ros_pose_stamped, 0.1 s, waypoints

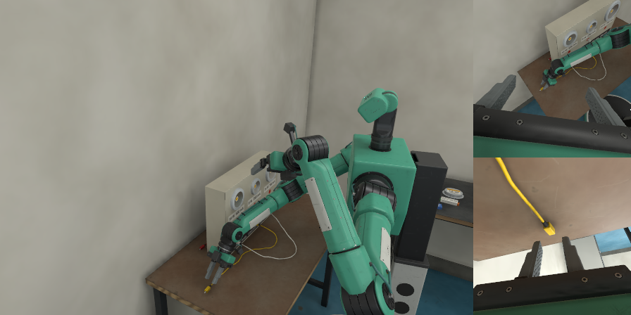R 639 286 53, 26 56 -79, -91 41 -1, 32. L 387 386 615, 56 -54 -63, -81 -54 -25, 110. Camera 206 1312 1048, 28 -88 -38, -95 -31 1
right_pose: {position: {x: 0.6394, y: 0.2865, z: 0.0529}, orientation: {x: -0.513, y: 0.794, z: 0.174, w: 0.274}}
right_gripper: {position: 0.0318}
left_pose: {position: {x: 0.3873, y: 0.3865, z: 0.6151}, orientation: {x: 0.769, y: -0.471, z: 0.420, w: 0.095}}
left_gripper: {position: 0.1100}

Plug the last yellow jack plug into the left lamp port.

right_pose: {position: {x: 0.6479, y: 0.2943, z: 0.0329}, orientation: {x: -0.511, y: 0.796, z: 0.172, w: 0.274}}
left_pose: {position: {x: 0.3882, y: 0.3869, z: 0.6147}, orientation: {x: 0.769, y: -0.471, z: 0.421, w: 0.095}}
